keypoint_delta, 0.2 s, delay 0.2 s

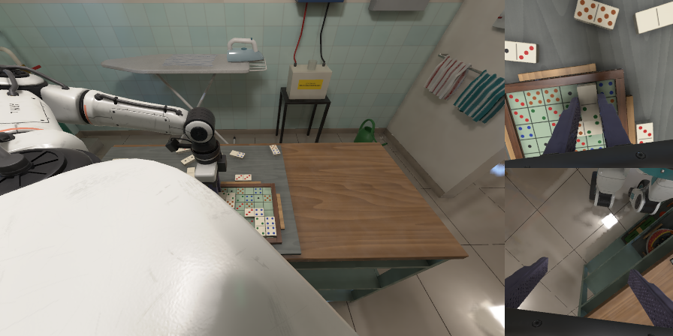R 313 259 -56, 0 100 0, -66 0 75, 128. L -115 486 350, 0 100 0, -3 0 100, 28. Base. Head 49 46. Camera 530, 0 72 69, 100 0 0

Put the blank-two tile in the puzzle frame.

L500505501500499509502499489 B500500500 E499500
